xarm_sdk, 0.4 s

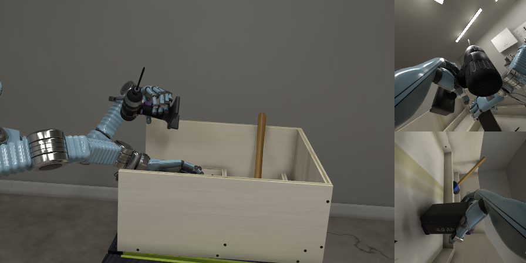R 784 119 119, 51 -46 -73, 74 67 10, 99, tips 16 30 128, 25 146 127, 6 146 127, -12 146 122, -27 145 106. L 651 299 326, 27 -65 -71, -45 57 -69, 49, tips 16 -49 129, 24 -111 128, 6 -119 128, -12 -124 123, -27 -121 107. Camera 844 -1380 766, -2 96 -28, 100 4 6
right.set_servo_cartesian([784.5, 119.1, 119.2, 172.1, 42.8, 126.7])
right.set_gripper_position(780)
right.move_thumb(16.4, 30.3, 127.7)
right.move_index(24.5, 145.7, 127.4)
right.move_middle(6.1, 146.1, 127.4)
right.move_ring(-11.6, 146.3, 122.0)
right.move_little(-27.3, 145.5, 106.3)
left.set_servo_cartesian([650.6, 298.6, 325.8, -136.0, -8.2, -149.3])
left.set_gripper_position(389)
left.move_thumb(16.2, -49.0, 128.8)
left.move_index(24.2, -111.2, 128.2)
left.move_middle(6.1, -118.5, 128.2)
left.move_ring(-11.7, -123.9, 123.2)
left.move_little(-27.5, -120.5, 106.8)

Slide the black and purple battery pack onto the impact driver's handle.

right.set_servo_cartesian([783.8, 118.9, 120.1, 172.0, 42.9, 126.6])
right.set_gripper_position(680)
right.move_thumb(16.4, 35.9, 127.0)
right.move_index(25.0, 140.3, 127.4)
right.move_middle(6.1, 138.3, 127.3)
right.move_ring(-11.6, 138.7, 122.0)
right.move_little(-27.3, 138.3, 106.5)
left.set_servo_cartesian([649.4, 298.8, 329.0, -136.0, -8.6, -149.3])
left.set_gripper_position(272)
left.move_thumb(16.3, -61.1, 128.4)
left.move_index(23.6, -106.3, 126.6)
left.move_middle(5.7, -109.4, 125.1)
left.move_ring(-11.6, -120.7, 123.4)
left.move_little(-26.9, -116.6, 107.8)
